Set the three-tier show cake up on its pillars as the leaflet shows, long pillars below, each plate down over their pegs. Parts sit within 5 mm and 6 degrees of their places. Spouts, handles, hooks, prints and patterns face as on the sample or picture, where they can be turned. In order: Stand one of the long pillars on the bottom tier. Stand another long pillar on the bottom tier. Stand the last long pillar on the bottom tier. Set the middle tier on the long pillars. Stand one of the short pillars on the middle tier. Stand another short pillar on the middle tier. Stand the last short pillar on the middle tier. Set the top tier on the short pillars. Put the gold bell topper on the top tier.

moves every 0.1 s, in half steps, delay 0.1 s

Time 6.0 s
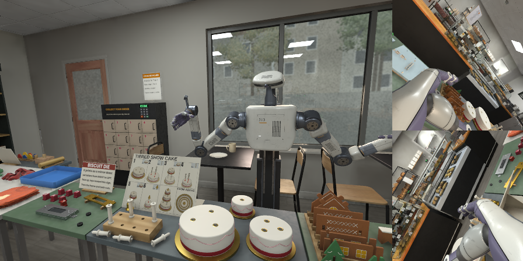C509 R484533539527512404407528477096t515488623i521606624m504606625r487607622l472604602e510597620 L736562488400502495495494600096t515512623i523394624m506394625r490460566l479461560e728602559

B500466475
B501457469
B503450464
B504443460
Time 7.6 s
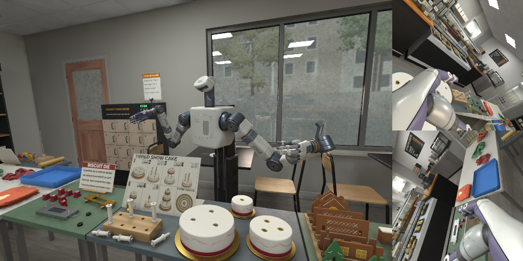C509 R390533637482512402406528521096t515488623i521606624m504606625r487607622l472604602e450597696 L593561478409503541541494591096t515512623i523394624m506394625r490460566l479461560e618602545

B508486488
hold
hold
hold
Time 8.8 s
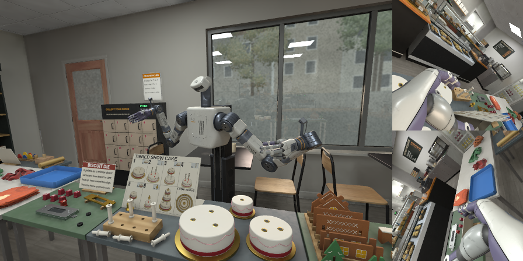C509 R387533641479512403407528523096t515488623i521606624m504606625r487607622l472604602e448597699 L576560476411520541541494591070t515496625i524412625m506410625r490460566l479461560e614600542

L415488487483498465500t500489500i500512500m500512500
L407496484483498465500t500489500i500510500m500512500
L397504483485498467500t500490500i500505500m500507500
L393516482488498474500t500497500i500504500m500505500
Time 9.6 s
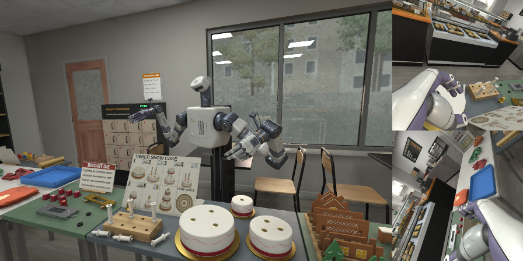C509 R387533641479512403407528523096t515488623i521606624m504606625r487607622l472604602e448597699 L534568469425558532537497593032t515477624i524431624m506429624r490460566l479461559e616592529

L397546483497498493500t501491499i499504500m500505499r500500498l500500498
L397548483497498493500t499506501i500496501m500497501r500500501l500500501e495472453
L398548481495498491500
L400550481495496493500
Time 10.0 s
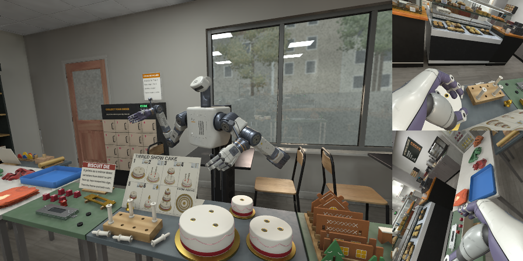C509 R387533641479512403407528523096t515488623i521606624m504606625r487607622l472604602e448597699 L512578466429564530537497593032t515476624i523430625m506429625r490460566l478461559e615586519

L400552481497496495500
L403558484498496498500
L408564482
L414570481500496502500
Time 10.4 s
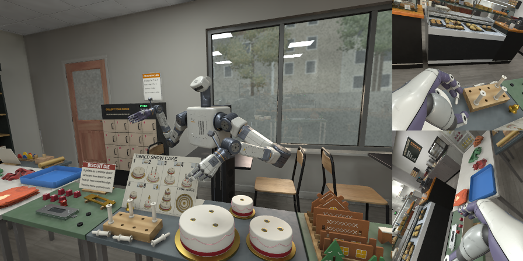C509 R387533641479512403407528523096t515488623i521606624m504606625r487607622l472604602e448597699 L492591463430566528535498594035t515479624i523428625m506428625r490459566l478461560e607582506

L416574481501496506500
L419580484501498508500
L419584484502498510500
L423582487502496510500
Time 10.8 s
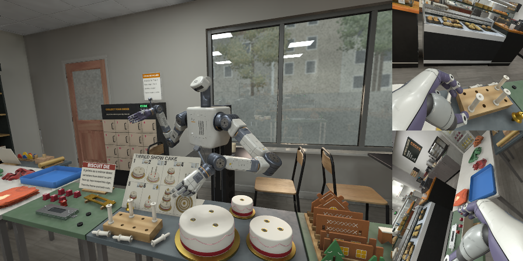C509 R387533641479512403407528523096t515488623i521606624m504606625r487607622l472604602e448597699 L474607460427562527534499594035t515479624i523428625m506428625r490459566l478461560e592594504

L429576487503496508500
L445560490501498506500
L463542492501498506500
L482520495
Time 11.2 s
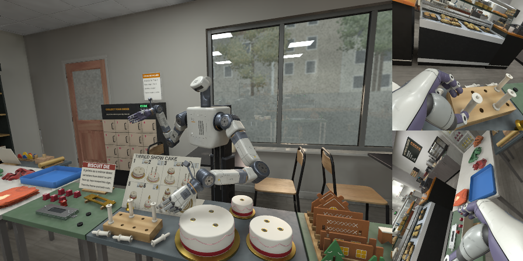C509 R387533641479512403407528523096t515488623i521606624m504606625r487607622l472604602e448597699 L462619458423558527533500594035t515479624i523428625m506428625r490459566l478461560e580603507

L494508499
hold
hold
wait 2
L502500498
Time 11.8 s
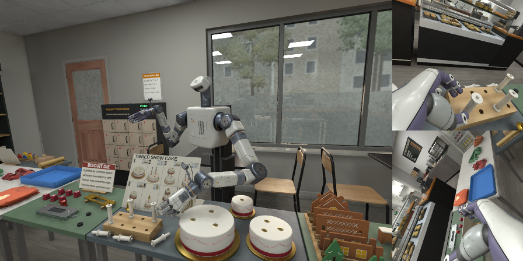C509 R387533641479512403407528523096t515488623i521606624m504606625r487607622l472604602e448597699 L461620458423557527532500595035t515479624i523428625m506428625r490459566l478461560e579604507

hold
hold
hold
L487510504
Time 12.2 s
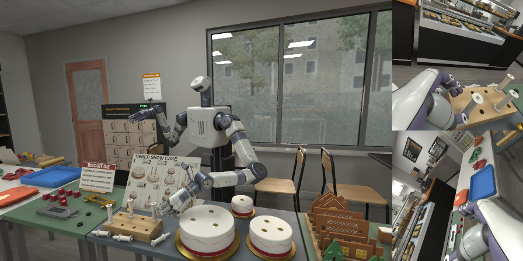C509 R387533641479512403407528523096t515488623i521606624m504606625r487607622l472604602e448597699 L462620457423557527532500595035t515479624i523428625m506428625r490459566l478461560e579604507

L474518510
L468522513
L470520512
L475520508
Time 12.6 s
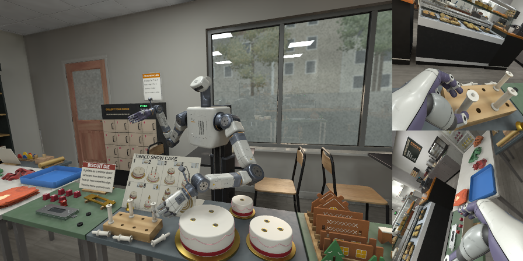C509 R387533641479512403407528523096t515488623i521606624m504606625r487607622l472604602e448597699 L456624460423557527533500595035t515479624i523428625m506428625r490459566l478461560e574607509

L481514505
L489508504
hold
L500500500
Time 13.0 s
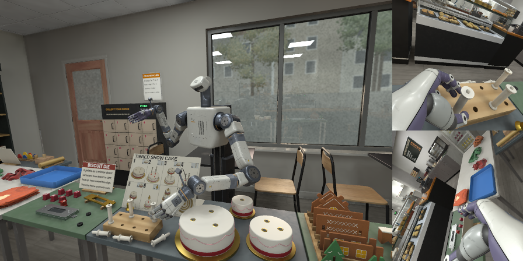C509 R387533641479512403407528523096t515488623i521606624m504606625r487607622l472604602e448597699 L453626461423557527532500595035t515479624i523428625m506428625r490459566l478461560e571609510

Lt500495500i500505500m500505500
hold
Li500505500m500505500
Lt500497500i500505500m500505500
Lt500497500i500505500m500505500
